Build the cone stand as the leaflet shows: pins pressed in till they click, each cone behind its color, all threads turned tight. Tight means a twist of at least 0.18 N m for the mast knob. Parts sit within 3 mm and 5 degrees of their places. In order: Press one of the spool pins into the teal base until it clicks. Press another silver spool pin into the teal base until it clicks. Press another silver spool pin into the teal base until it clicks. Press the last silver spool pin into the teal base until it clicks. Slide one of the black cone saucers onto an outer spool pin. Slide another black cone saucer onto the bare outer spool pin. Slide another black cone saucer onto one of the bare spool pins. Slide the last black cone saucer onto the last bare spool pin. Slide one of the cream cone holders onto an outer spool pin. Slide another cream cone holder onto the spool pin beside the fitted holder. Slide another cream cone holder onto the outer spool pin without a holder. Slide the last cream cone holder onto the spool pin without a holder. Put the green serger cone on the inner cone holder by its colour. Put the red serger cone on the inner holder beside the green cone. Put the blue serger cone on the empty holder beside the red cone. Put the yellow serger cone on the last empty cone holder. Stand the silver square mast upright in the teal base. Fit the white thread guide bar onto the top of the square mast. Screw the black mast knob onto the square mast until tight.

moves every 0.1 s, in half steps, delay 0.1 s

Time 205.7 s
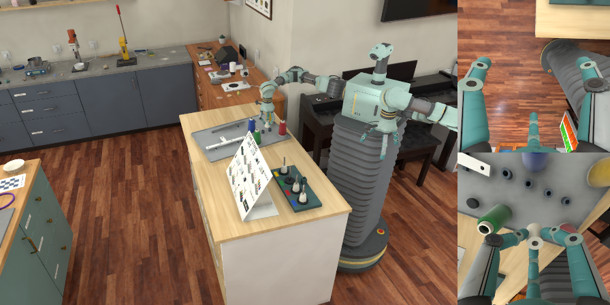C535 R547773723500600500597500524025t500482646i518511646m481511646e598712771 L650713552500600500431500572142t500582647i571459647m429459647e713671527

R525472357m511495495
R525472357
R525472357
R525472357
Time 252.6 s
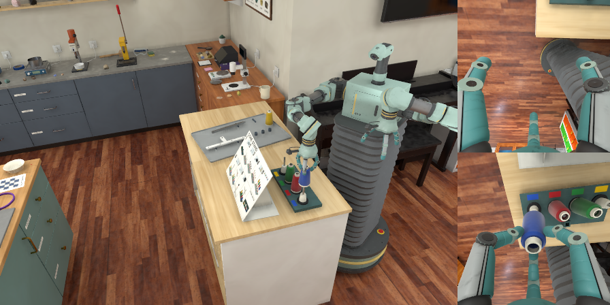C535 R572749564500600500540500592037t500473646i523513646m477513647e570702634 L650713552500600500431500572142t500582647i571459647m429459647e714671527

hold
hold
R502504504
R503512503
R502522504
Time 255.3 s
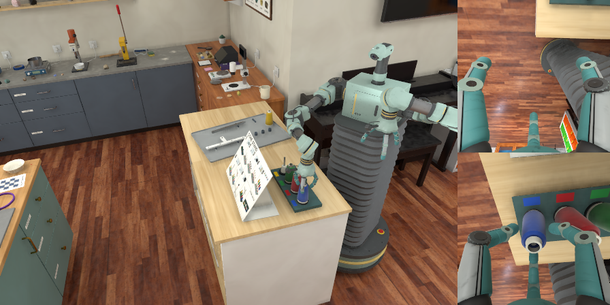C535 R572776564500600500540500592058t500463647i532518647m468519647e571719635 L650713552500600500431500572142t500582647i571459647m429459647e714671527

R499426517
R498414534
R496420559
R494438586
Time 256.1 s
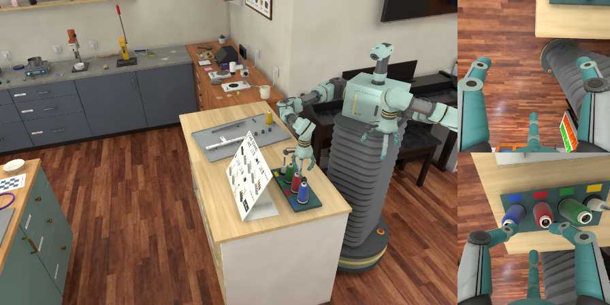C535 R571760581499600499541501591058t500463647i532518647m468519647e560710651 L650713552500600500431500572142t500582647i571459647m429459647e714671527

R491498646
R490498647
R490500647
R491500646e485512635
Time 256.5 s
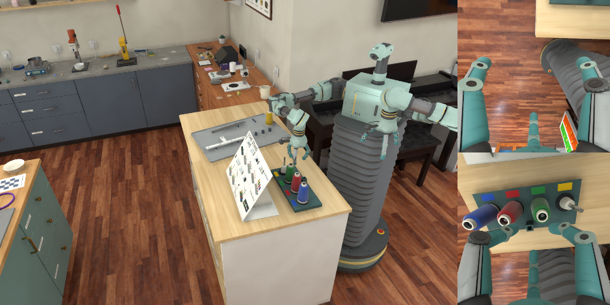C535 R569760604500600499542501591058t500463647i532518647m468519647e553711672 L650713552500600500431500572142t500582647i571459647m429459647e714671527

R491500646501502498500
R491498646
R491498646
R491498646
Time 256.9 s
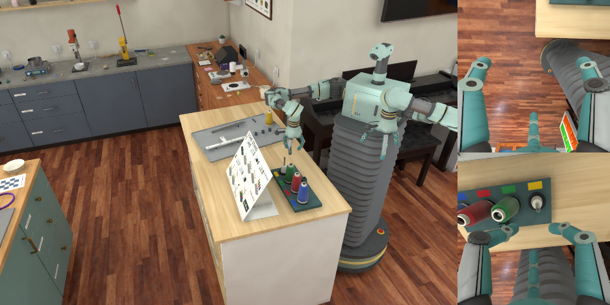C535 R567760627500600499542500591058t500463647i532518647m468519647e551713695 L650713552500600500431500572142t500582647i571459647m429459647e713671527

R493498644502502501500
R491498643
R491498643
R493500644501502498500
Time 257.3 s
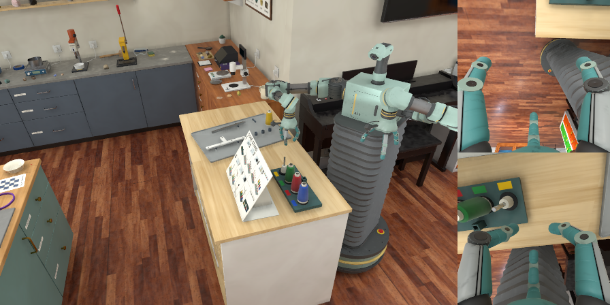C535 R566760650500600499543501590058t500463647i532518647m468519647e555711719 L650713552500600500431500572142t500582647i571459647m429459647e713671528

R493498644
R493498644
R493498644
R493498644500502500500
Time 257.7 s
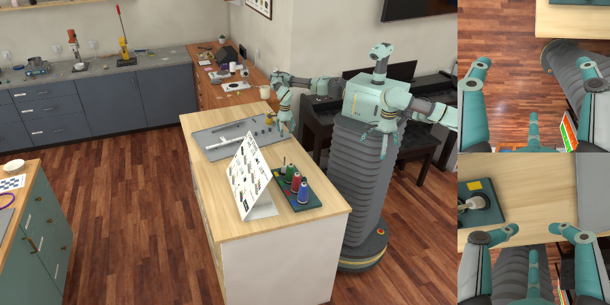C535 R564760673500600500544500590058t500463647i532518647m468519647e567706744 L650713552500600500431500572142t500582647i571459647m429459647e713671527

R493498644
R493498644e617458597
R491498643502502501500
R491498643
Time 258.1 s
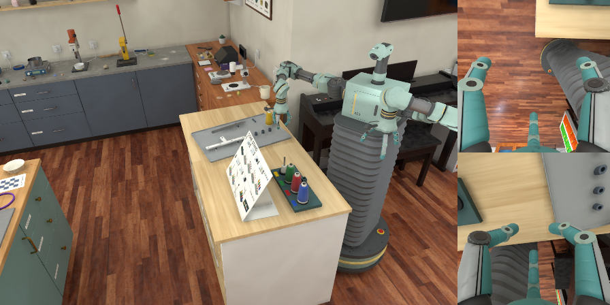C535 R562760696501600500544500590058t500463647i532518647m468519647e586698763 L650713552500600500431500572142t500582647i571459647m429459647e713671527

R493498644
R494498643
R493498644500502500500e598474539
R493496644e585480529
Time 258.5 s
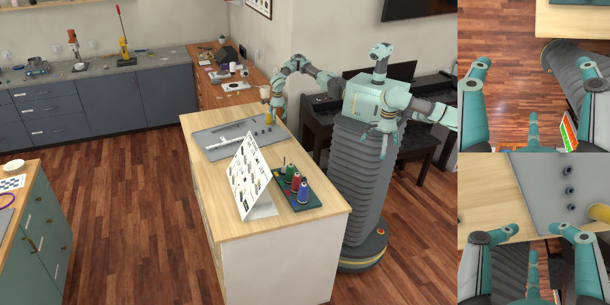C535 R560761719500600500545500589058t500463647i532518647m468519647e604692774 L650713552500600500431500572142t500582647i571459647m429459647e713671527

R493496644
R493498644
R493498644502502501500
R492498641e541488507
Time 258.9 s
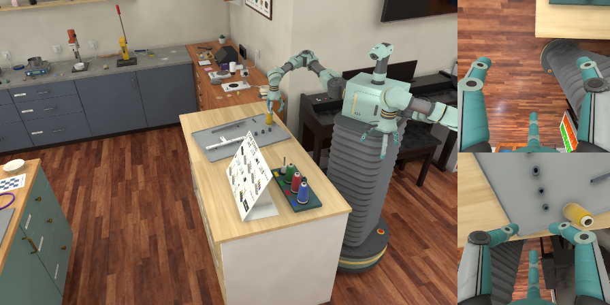C535 R559761742501600499546500589058t500463647i532518647m468519647e618689778 L650713552500600500431500572142t500582647i571459647m429459647e713671527

R495500635e532492505
R495506623e517502504
R497522598e507512504
R498538568
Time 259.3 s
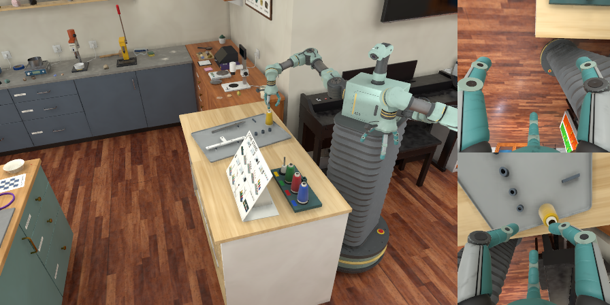C535 R557761764500600499546500589058t500463647i532518647m468519647e624687779 L650713552500600500431500572142t500582647i571459647m429459647e713672528

R500550541
R502552520
R502538507
R503520503
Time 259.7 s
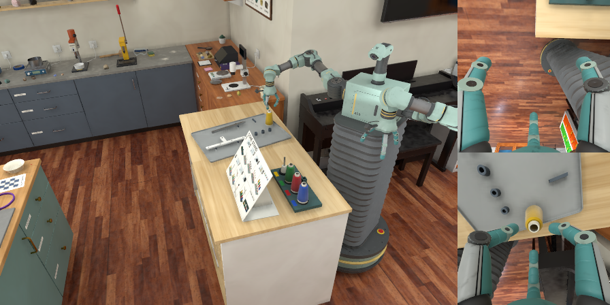C535 R557769773500600500546500589058t500463647i532518647m468519647e624690780 L650713552500600500431500572142t500582647i571459647m429459647e713672528

hold
hold
hold
hold
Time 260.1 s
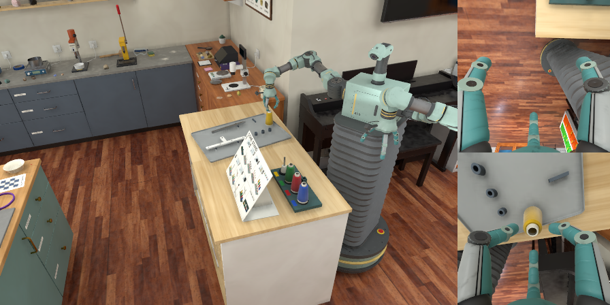C535 R557771773500600500546500589058t500463647i532518647m468519647e624691780 L650713552500600500431500572142t500582647i571459647m429459647e713672528

hold
R503496497
R504496495
hold
R505496497500502500500
hold
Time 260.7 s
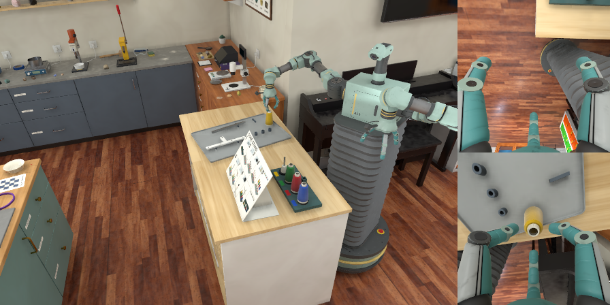C535 R557771773500600500546500589058t500463647i532518647m468519647e624691780 L650713552500600500431500572142t500582647i571459647m429459647e713672528

hold
R503498500500500500500
hold
R502502501
R502514501
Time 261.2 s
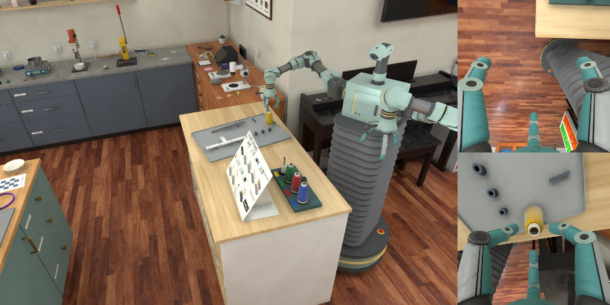C535 R557771773500600500547500588058t500463647i532518647m468519647e624691780 L650713552500600500431500572142t500582647i571459647m429459647e713672528

R502530501
R503544500e489528501
R503550500t500505500i495498500m505497500e489532501
R503548500
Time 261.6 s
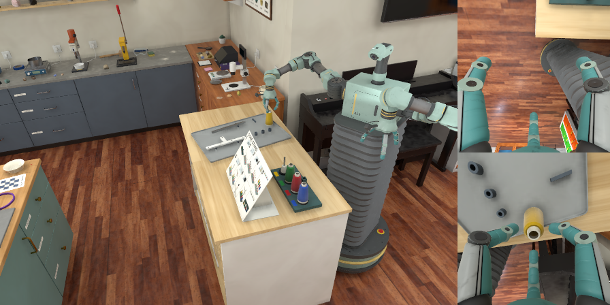C535 R557776773500600500547500588058t500463647i532518647m468519647e623693780 L650713552500600500431500572142t500582647i571459647m429459647e713672528

R503540500t500505500i495497500m505497500
R503524500t500505500i495497500m505497500
Rt500505500i495497500m505497500
Rt500505500i495497500m505497500
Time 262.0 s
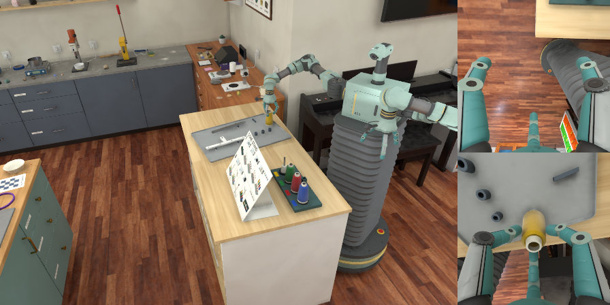C535 R557783773500600500547500588045t500470647i527515647m474515647e622697780 L650713552500600500431500572142t500582647i571459647m429459647e713672528

Rt500502500i498499500m505497500
Rt500503499i495497498m505498498
Rt500507497i490494495m509495495
R502492501t500511495i485491493m514492493
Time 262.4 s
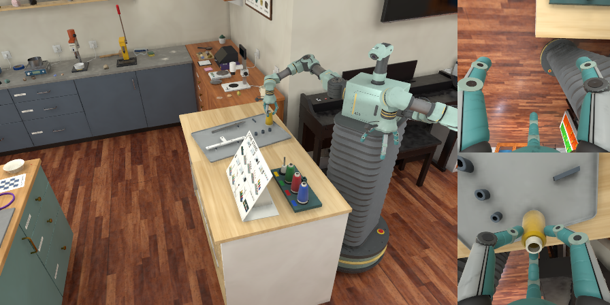C535 R557783773500600500547500588039t500472647i524514647m477513647e622698780 L650713552500600500431500572142t500582647i571459647m429459647e713672528

R503472500t500511496
R504450495i486493494
R504436483
R504436464e504474498
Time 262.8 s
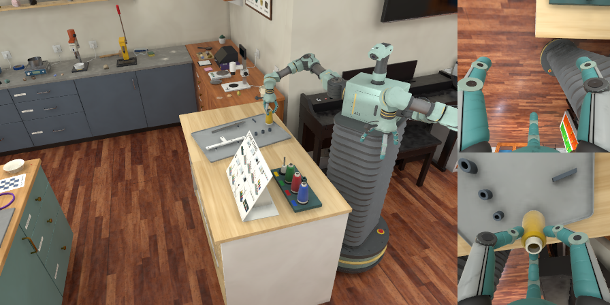C535 R557779773500600500547500588037t500473646i523513646m477513646e622696780 L650713552500600500431500572142t500582647i571459647m429459647e713672528

R502450434e493484496
R500468409e481494495
R500484386e469502493
R500494371e456510490
